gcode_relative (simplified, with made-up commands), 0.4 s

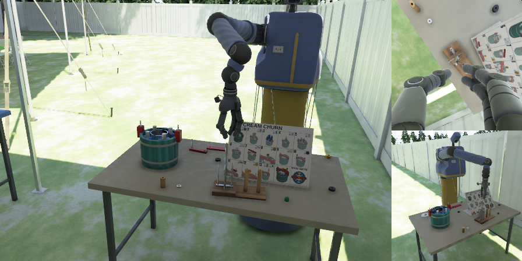R 1002 -137 301, -5 1 -100, -88 48 5, 22, tips 0 -23 177, 15 21 178, -15 22 178. Base. Camera 2350 192 822, -88 -32 -35, -35 94 1

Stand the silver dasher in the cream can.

G91 G1 X0.6 Y0.1 Z-12.3 A0.0 B0.0 C0.0 S22.2
